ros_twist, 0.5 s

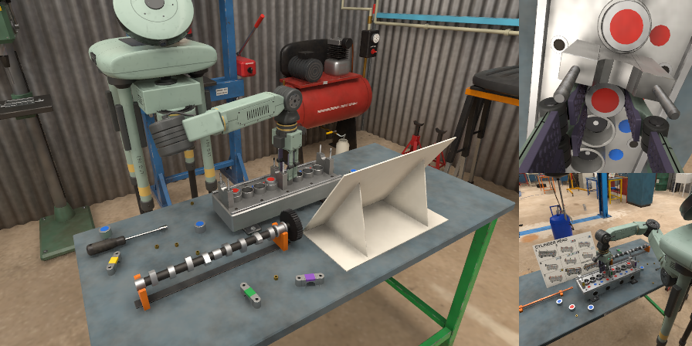R 542 249 118, 0 0 -100, -97 -24 0, 33. Base. Camera 1382 -326 652, -77 43 -47, 50 86 -3

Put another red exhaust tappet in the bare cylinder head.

twist: {linear: {x: 0.000, y: 0.000, z: -0.001}, angular: {x: 0.00, y: 0.00, z: 0.00}}
gripper: {position: 0.049}
cmd_vel: {linear: {x: 0.000, y: 0.000}, angular: {z: 0.000}}
